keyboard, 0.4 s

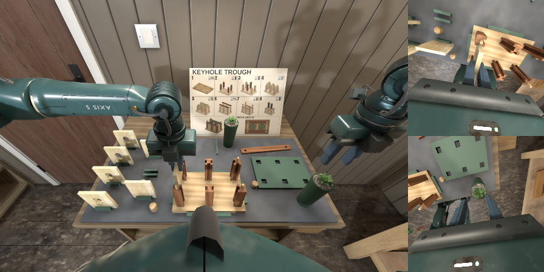R 325 325 245, 0 100 0, 100 0 0, 42. L -75 383 265, 0 100 -1, 100 0 0, 8. Base. Head 0 45. Camera 556, 0 71 71, 100 0 0

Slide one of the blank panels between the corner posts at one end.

L> f45 s1 x8
